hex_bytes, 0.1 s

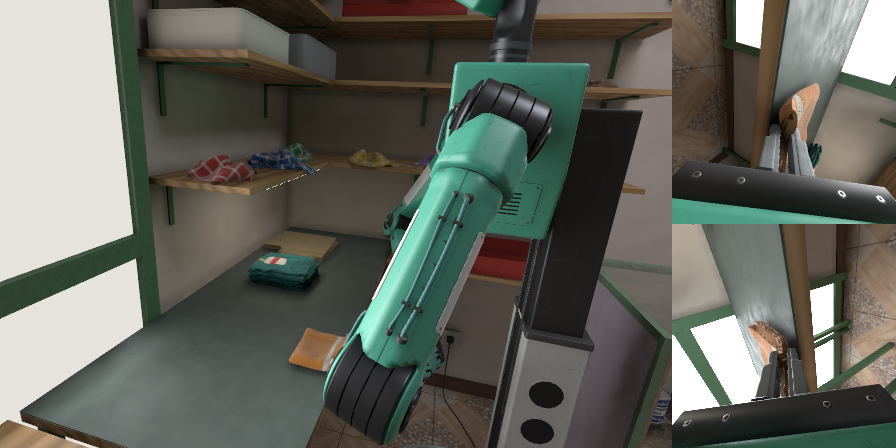R 71 563 856, -88 46 10, 45 88 -13, 9. L 49 561 765, -79 47 40, -46 -88 13, 10. Base. Camera 1387, 1 28 96, 100 -5 0

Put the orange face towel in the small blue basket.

7FE7C67F9800800800EFF800825806800800800EF4800800800
